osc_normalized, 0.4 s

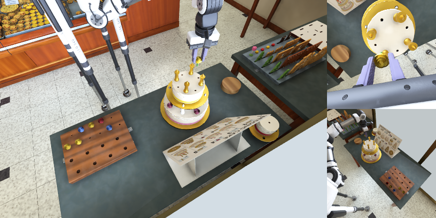R 794 155 358, -1 0 -100, -51 -86 1, 29. Base. Camera 1110 -323 825, -42 35 -84, 68 73 -3

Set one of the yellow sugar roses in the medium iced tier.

[0.042, 0.100, -0.350, 0.007, 0.011, 0.190, 0.52, 0.000, 0.000, 0.000]
